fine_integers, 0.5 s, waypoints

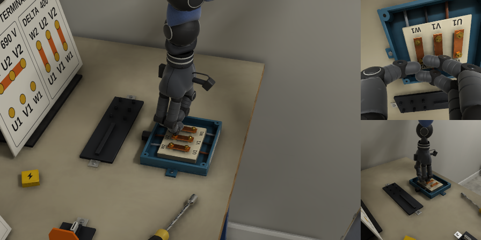R 710 -204 835, 4 0 -100, -21 98 0, 0, tips 0 -12 159, 15 12 161, -15 1 156. Base. Camera -25 680 1718, 50 -62 -60, -77 -64 2
70987,-20405,83548,-3293,30835,8,0,0,-1208,15950,1517,1239,16087,-1517,57,15581,0,0,0

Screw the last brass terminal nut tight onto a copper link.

70715,-21023,83395,11166,29000,-249,22,0,289,14915,1517,-466,15138,-1517,-259,15343,-12,20,2
